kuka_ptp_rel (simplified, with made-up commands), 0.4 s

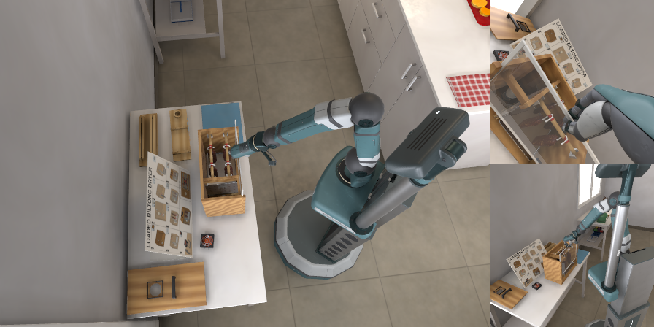R joints -24 8 133 -3 -26, 485 186 1095, 22 -19 -96, 72 70 3, 0, tips 15 40 124, 21 52 125, 4 51 125. Torso joints 736. Base. Camera 137 694 2426, 21 -34 -92, -84 -55 1

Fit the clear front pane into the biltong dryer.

PTP_REL {A1 0.22, A2 6.19, A3 1.07, A4 -7.25, A5 -0.16}
